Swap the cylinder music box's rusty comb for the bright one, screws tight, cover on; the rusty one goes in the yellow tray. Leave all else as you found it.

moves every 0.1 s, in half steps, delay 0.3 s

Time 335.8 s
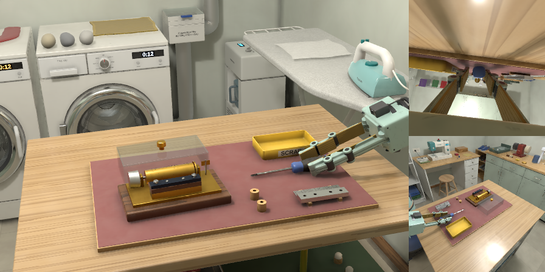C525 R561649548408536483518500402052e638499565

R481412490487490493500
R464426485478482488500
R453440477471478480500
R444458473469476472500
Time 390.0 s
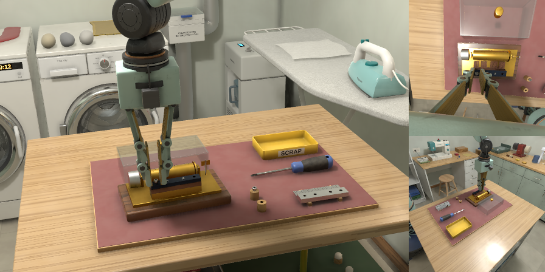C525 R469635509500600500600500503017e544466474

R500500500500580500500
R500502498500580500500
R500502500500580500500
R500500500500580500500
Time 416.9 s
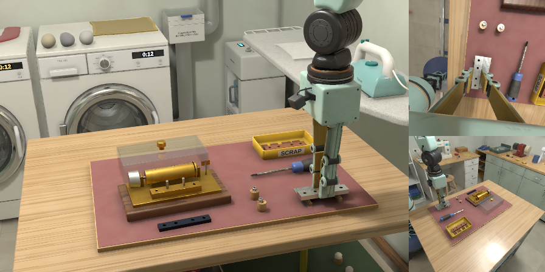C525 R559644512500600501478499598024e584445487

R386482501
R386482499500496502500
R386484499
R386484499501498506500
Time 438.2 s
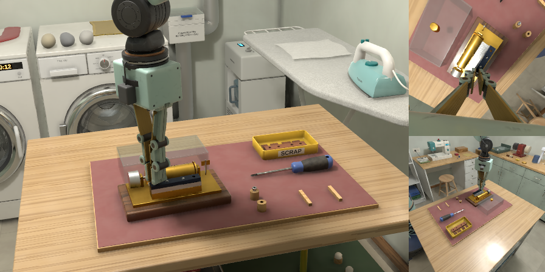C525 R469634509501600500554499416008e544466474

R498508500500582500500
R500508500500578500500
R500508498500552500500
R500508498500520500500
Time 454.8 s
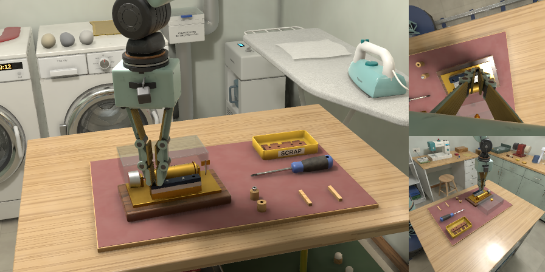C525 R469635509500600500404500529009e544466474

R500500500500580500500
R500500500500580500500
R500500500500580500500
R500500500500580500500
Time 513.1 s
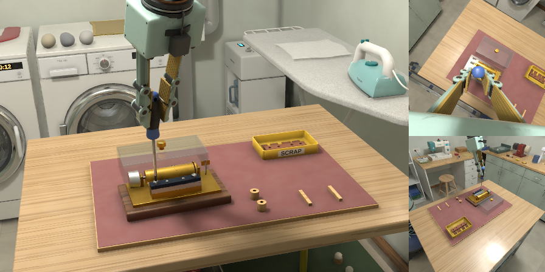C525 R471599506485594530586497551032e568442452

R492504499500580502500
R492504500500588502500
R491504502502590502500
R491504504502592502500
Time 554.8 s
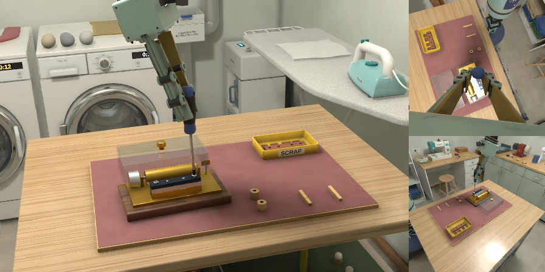C525 R486600515531595490475498403030e551461476

R500488498
R500488500500480500500
R502492498498450500500
R501494492498420500500
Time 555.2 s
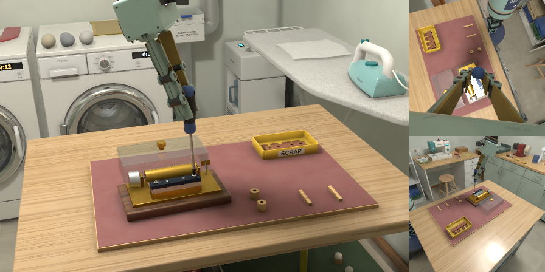C525 R486599515531595491477499403030e551461475

R502496490500400500500
R504498489502390500500
R506498491502386502500
R507498493502388502500
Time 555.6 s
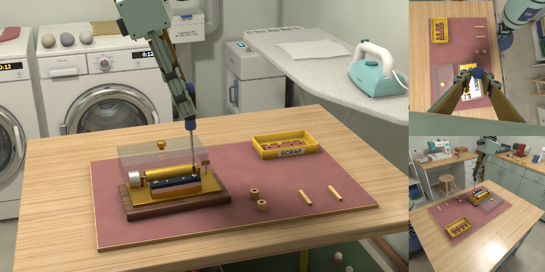C525 R487598514532595503519496402030e553457468

R509496494500392502500
R509498496500398500500
R511498498500404500500
R510498500498412500500
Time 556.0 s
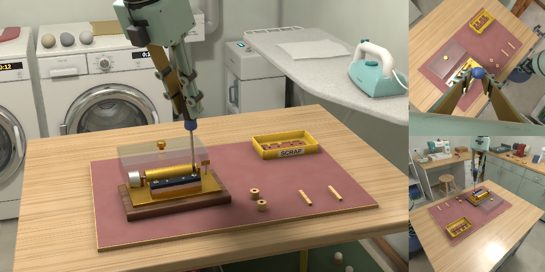C525 R488598512519595527586498449030e563446457

R510496502498424500500
R506498503498434500500
R506500503498438500500
R506500503498444500500
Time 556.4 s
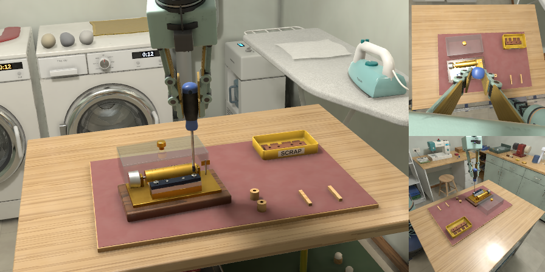C525 R490598512497594533599497517030e576438453

R506498503500452500500
R504498503500456500500
R504500503500456500500
R501500504498458500500
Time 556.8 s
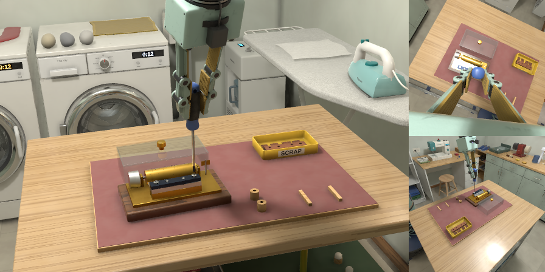C525 R491598513483595528582497557030e583435455

R501500504498460500500
R501500504500462500500
R504498503500462500500
R502498502500462500500
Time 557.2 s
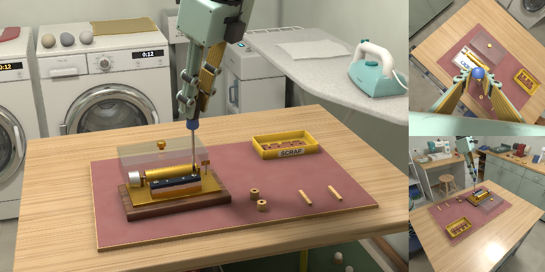C525 R492598513476595521560497580030e587434458

R501500504500462500500
R501500504500462500500
R501500504500460500500
R501500504498460500500
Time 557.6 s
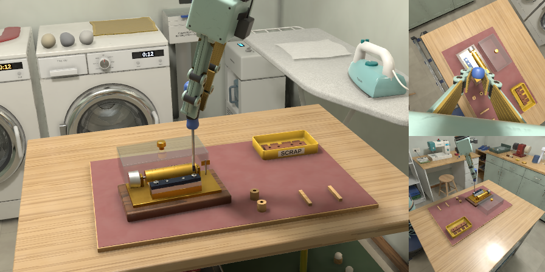C525 R492598514471595514535497594030e589434461

R499500504498460502500
R499500504500456502500
R499500504500450500500
R499502506500446500500
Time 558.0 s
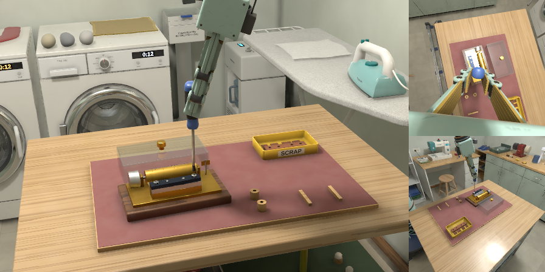C525 R492598515468595504506498600030e589435465

R497500506500442500500
R497500506500432500500
R497500507500424500500
R492502509498416502500
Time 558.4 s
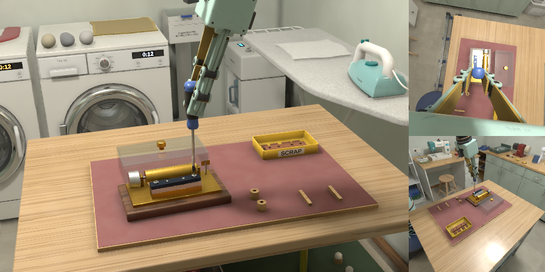C525 R492598516469595492468498595030e587438472

R491500504498408502500
R491502504500404500500
R491502502500410500500
R494504501500432500500
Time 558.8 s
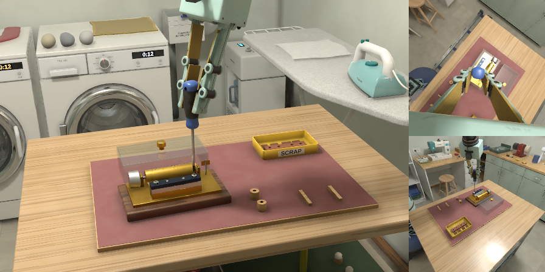C525 R491597517478595476421498561030e580445481

R496506499500466500500
R500508500
R502510500502506502500
R500510500502510502500
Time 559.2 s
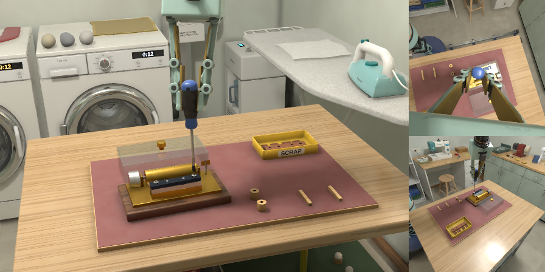C525 R489598518496595468400498508030e570452486

R500508498500512500500
R500506500500514500500
R502506500500516502500
R502504498500524502500
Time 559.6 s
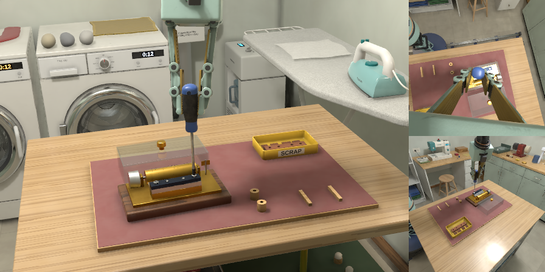C525 R490600518494595468401497511030e571452486

R502504498500544500500
R502504498500564500500
R507504497500580500500
R507504495500588500500
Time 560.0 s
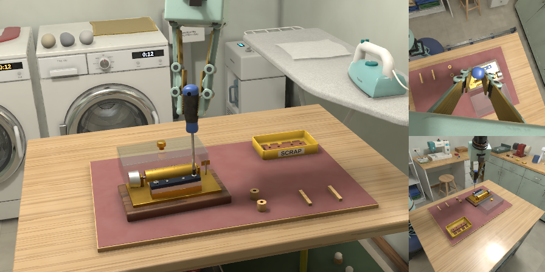C525 R490600518489595469404497527030e575449484

R505504495500588498500
R503504494499582496500
R501504494497570495500
R501504494498562498500
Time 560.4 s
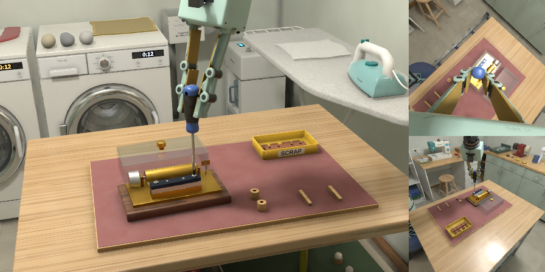C525 R492600517472594482437496577031e585441476

R501504494498558500500
R501504494498552500500
R499504496498546500500
R499504496498540500500
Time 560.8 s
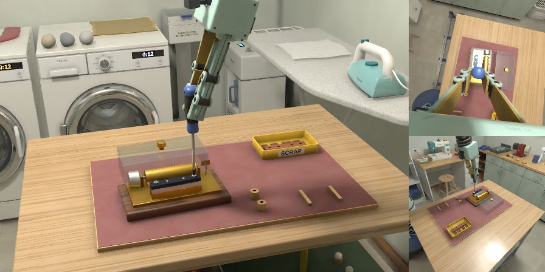C525 R492600515467594498485497599031e588436468

R499504496498538500500
R498504498498538500500
R498504498498536500500
R498504498498536502500
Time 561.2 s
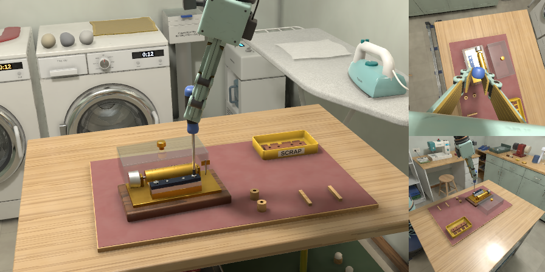C525 R492600514468594509519496598031e588435463

R498504498498536502500
R498504498498536500500
R496504497498536500500
R496504497498538500500
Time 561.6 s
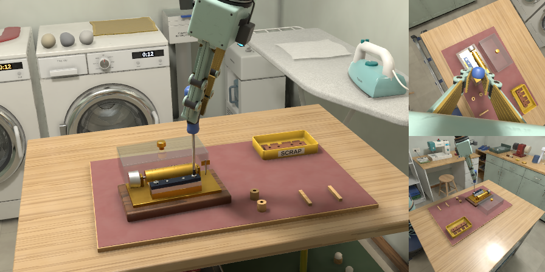C525 R492600514472594517546497589030e587435459

R498504498498538500500
R497504495498542500500
R498504498498546502500
R496504497498552500500
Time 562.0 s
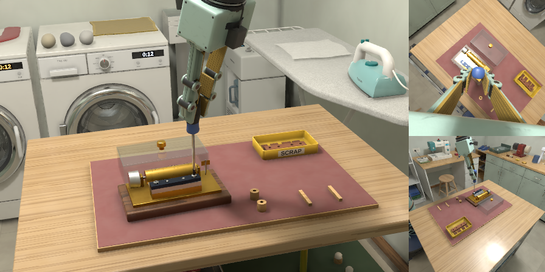C525 R492600513478595524569497573030e583436457

R496504499498558500500
R494504497498562500500
R494504499498570502500
R494504501498578502500
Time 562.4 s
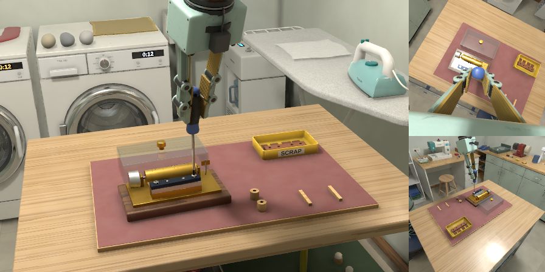C525 R490600512491595531593497537030e577438454

R491504502500586502500
R493504503500592502500
R493504505502594502500
R495504507502592502500
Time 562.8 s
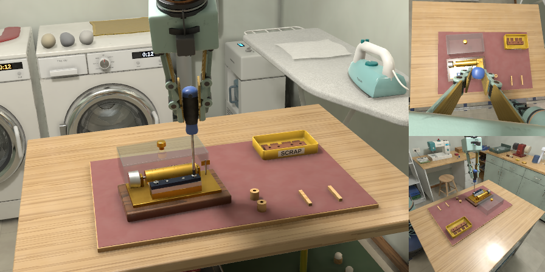C525 R489600512510595531598497480030e566444455

R495504507502592502500
R496504509502594502500
R498504510502594502500
R498504510502594502500
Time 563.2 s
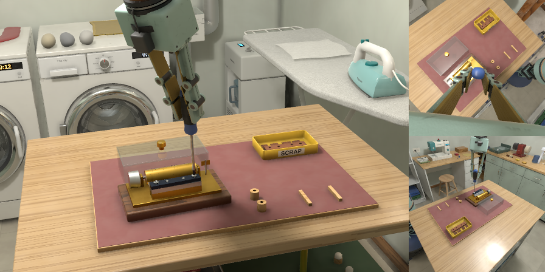C525 R487600512526595520568497427031e555454462

R500504508500586500500
R500504508502574500500
R503504505502550500500
R502504500502522500500
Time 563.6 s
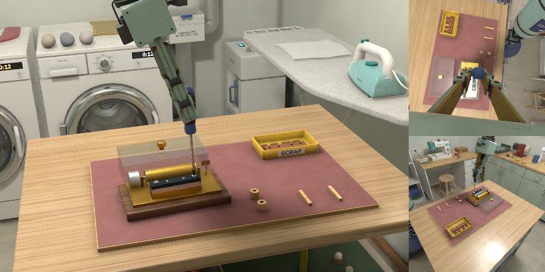C525 R486600514532595499505497400030e551461473

hold
R500504500
hold
R502500502
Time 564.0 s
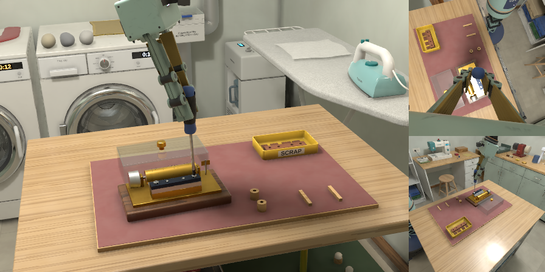C525 R486600515530595490475498403030e551461476

R500496498500496502500
R500492498
R498488498
R500488500498486500500
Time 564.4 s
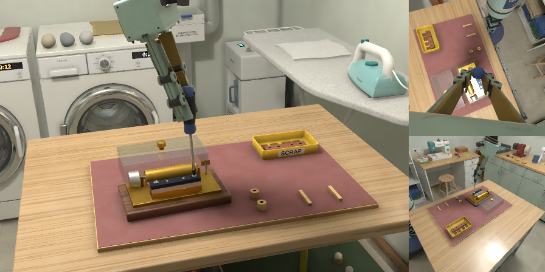C525 R486600515530595490475497403030e552461476

R500490500498462500500
R501494496500440500500
R501498494502424498500
R504500491502416498500
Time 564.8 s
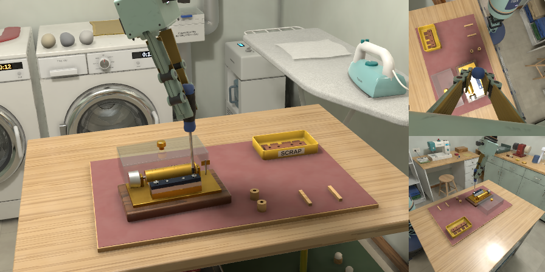C525 R487598515531595493489496401030e552460474

R504500491502414500500
R505498493500416500500
R505496493500416500500
R505498495500416502500
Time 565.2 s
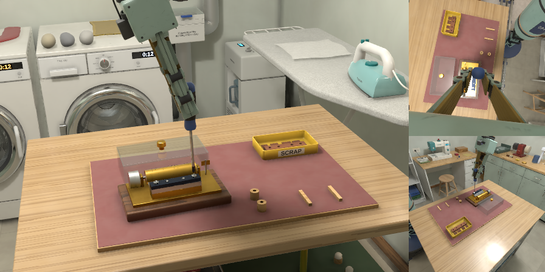C525 R487598513530595510540497408030e554455465

R507498495500416502500
R509498498500416500500
R509498498500416500500
R511498498500418500500
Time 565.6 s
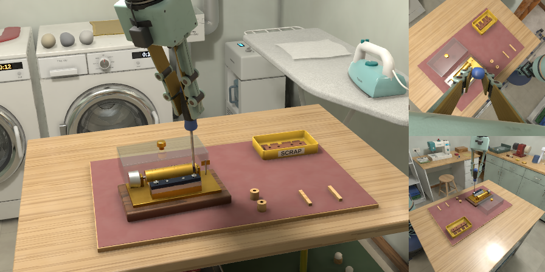C525 R488598512516595528591497458030e563447457

R510498502498420500500
R507498503498426500500
R506498503498434500500
R506498501498440500500
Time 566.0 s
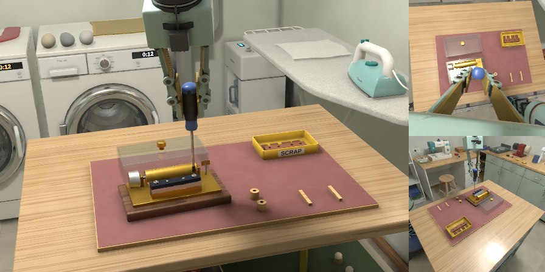C525 R490598512499595533599497511030e575439454

R506500503500446500500
R503500505500450500500
R503500505498454500500
R503498505498458500500
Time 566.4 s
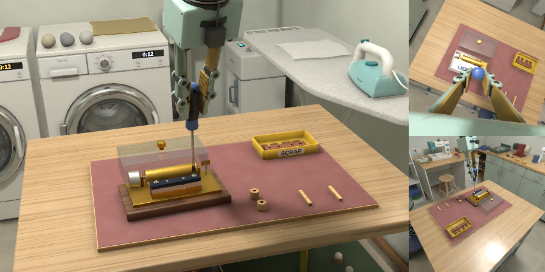C525 R491598512483595527579497561030e583436455

R503498505500460500500
R502500502500460500500
R502500502500462500500
R502500502500462500500
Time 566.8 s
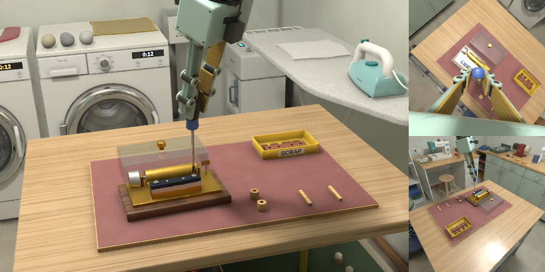C525 R492598513475595520556497583030e587434458

R501500504500462500500
R501500504500460500500
R501500504498458500500
R501498504500456500500
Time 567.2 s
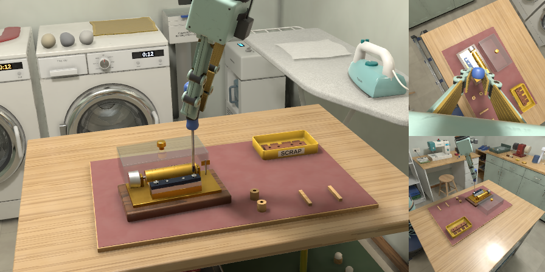C525 R492598514471595514533497594030e589434461

R499500506500454500500
R499500506500450500500
R499500506500446500500
R499502506500440500500
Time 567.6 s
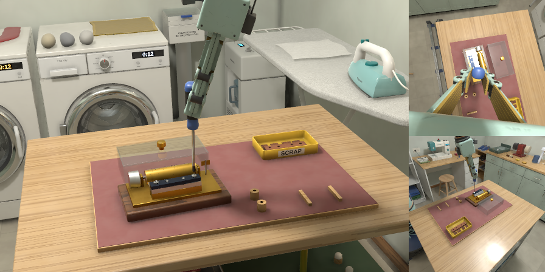C525 R492598515469595502498497600030e589435466

R497500506500432502500
R495500507498426502500
R495500507498420500500
R493502507500416500500
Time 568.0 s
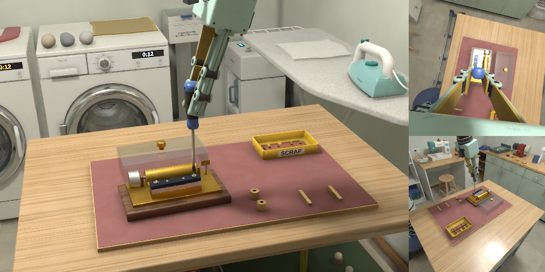C525 R492598516470595491460496592030e586439473

R493502505500416500500
R493502503500418500500
R492502500500428500500
R494502501500444500500
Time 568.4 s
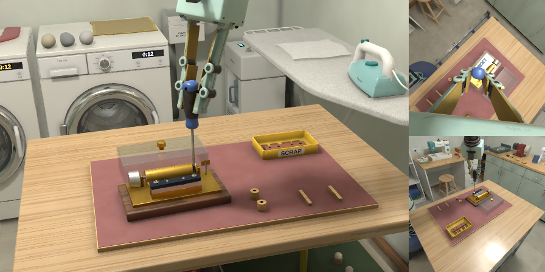C525 R491598517481595475415497552030e578446482

R498504500500472500500
R500508500
R500510498500506502500
R500510500500510502500
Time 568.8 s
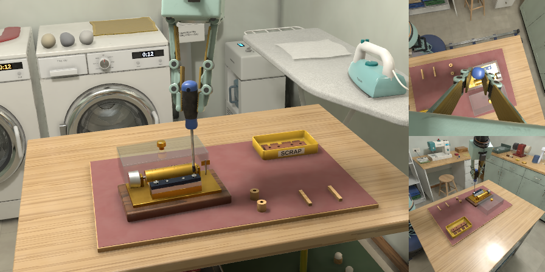C525 R489598518496595469400498507030e571452485

R502508500500512500500
R502508500500512500500
R500508500500514500500
R500504500500516500500
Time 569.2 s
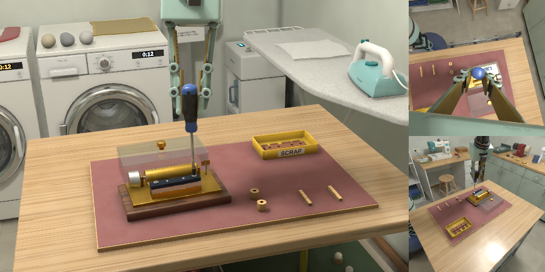C525 R490600518494595469401497511030e571451485

hold
hold
hold
R502506498502528502500
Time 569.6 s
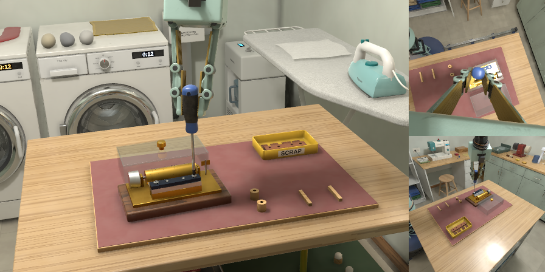C525 R490600518491595469402498521030e572450485

R505506497502558502500
R507506495502578502500
R507506497498588498500
R505506497498588498500
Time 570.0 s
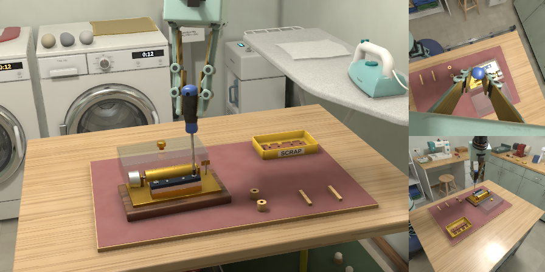C525 R490600517486595471406497535031e576447483

R505506495498582498500
R503506494499574496500
R501506494499566496500
R499506494498558498500
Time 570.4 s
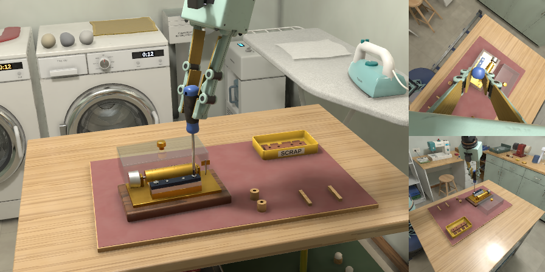C525 R492600516470594485445496584031e585440474

R501506494498552500500
R501506496498548500500
R499504496498544498500
R497504495498540498500
